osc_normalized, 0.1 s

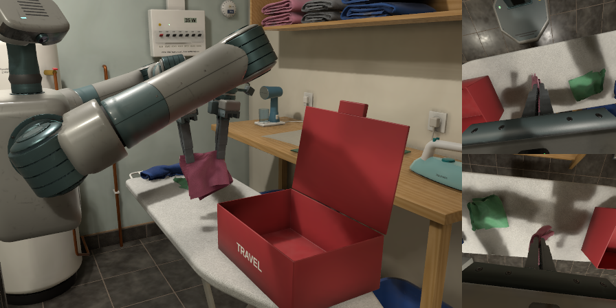R 551 71 1053, -12 0 -99, -6 -100 1, 4. L 455 78 1053, 12 -1 -99, 5 100 0, 5. Base. Camera 37 -1008 1369, 44 86 -25, 89 -46 -2

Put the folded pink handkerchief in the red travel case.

[-0.004, -0.035, 0.052, 0.002, -0.008, -0.047, 1.00, 0.000, -0.021, 0.055, -0.001, 0.000, -0.032, 0.96, 0.000, 0.000, 0.000]
